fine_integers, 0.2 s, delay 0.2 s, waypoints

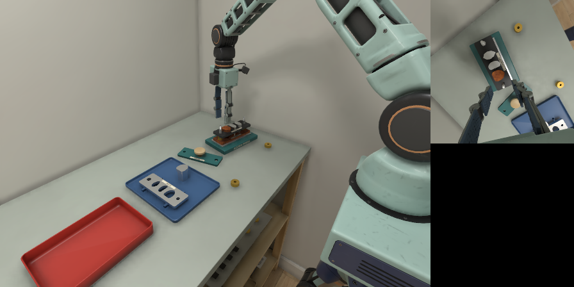R 574 -210 139, -1 0 -100, -94 35 1, 52. Base. Camera 98 471 514, 51 -68 -52, -80 -61 1
57428,-20991,13911,17842,-25789,-86,5223,0,0,0

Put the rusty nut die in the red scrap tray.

57124,-23233,10911,19808,-24307,-79,5224,15,1,3
